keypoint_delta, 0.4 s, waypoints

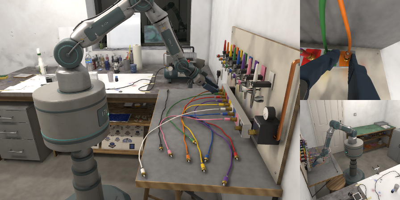R 350 426 1171, 79 60 8, 9 -24 97, 28. Base. Camera 1363, -2 38 92, 100 4 0

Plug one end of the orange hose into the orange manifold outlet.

R499499503501500501501500501 B500500500
